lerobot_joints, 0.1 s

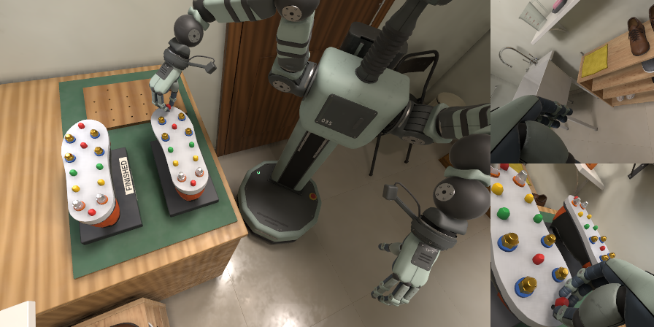R joints 154 -1 -83 123 -58 -14 -21, 334 -482 199, 0 0 -100, 94 -34 0, 7, tips 13 30 104, 20 51 105, 5 49 105, -9 35 50. L joints 150 21 49 97 55 -18 -17, 545 136 249, 0 0 -100, -100 0 0, 81, tips 13 10 103, 18 -89 104, 3 -89 105, -11 -90 102. Torso joints 681. Base. Camera 750 -158 737, -53 -8 -84, -38 91 15
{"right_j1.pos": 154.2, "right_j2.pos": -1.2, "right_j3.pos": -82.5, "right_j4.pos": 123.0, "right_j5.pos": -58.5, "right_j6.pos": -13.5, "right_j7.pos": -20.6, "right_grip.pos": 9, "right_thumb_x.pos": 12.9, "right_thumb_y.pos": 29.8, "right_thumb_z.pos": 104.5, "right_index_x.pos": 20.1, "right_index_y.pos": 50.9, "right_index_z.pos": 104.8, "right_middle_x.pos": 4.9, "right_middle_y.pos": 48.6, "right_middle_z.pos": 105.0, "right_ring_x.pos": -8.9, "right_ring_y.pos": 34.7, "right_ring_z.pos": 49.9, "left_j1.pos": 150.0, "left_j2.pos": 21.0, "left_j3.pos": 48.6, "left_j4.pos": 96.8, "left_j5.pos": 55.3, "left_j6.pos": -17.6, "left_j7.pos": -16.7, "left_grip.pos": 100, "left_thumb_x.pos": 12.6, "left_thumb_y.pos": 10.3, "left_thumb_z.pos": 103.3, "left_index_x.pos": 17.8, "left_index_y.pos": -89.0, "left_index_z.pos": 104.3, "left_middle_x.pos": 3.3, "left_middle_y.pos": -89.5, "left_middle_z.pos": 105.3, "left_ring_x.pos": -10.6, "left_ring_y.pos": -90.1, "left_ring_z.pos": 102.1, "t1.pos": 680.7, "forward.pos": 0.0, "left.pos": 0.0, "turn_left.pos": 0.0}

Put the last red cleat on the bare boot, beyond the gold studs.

{"right_j1.pos": 154.0, "right_j2.pos": -0.8, "right_j3.pos": -82.5, "right_j4.pos": 123.4, "right_j5.pos": -58.3, "right_j6.pos": -12.9, "right_j7.pos": -21.3, "right_grip.pos": 0, "right_thumb_x.pos": 12.8, "right_thumb_y.pos": 35.5, "right_thumb_z.pos": 103.1, "right_index_x.pos": 19.4, "right_index_y.pos": 50.1, "right_index_z.pos": 105.0, "right_middle_x.pos": 4.8, "right_middle_y.pos": 44.9, "right_middle_z.pos": 103.8, "right_ring_x.pos": -8.9, "right_ring_y.pos": 35.0, "right_ring_z.pos": 50.5, "left_j1.pos": 150.0, "left_j2.pos": 21.0, "left_j3.pos": 48.6, "left_j4.pos": 96.7, "left_j5.pos": 55.3, "left_j6.pos": -17.6, "left_j7.pos": -16.7, "left_grip.pos": 100, "left_thumb_x.pos": 12.6, "left_thumb_y.pos": 10.3, "left_thumb_z.pos": 103.3, "left_index_x.pos": 17.8, "left_index_y.pos": -89.0, "left_index_z.pos": 104.3, "left_middle_x.pos": 3.3, "left_middle_y.pos": -89.5, "left_middle_z.pos": 105.3, "left_ring_x.pos": -10.6, "left_ring_y.pos": -90.1, "left_ring_z.pos": 102.1, "t1.pos": 680.7, "forward.pos": -0.1, "left.pos": 0.0, "turn_left.pos": 0.0}
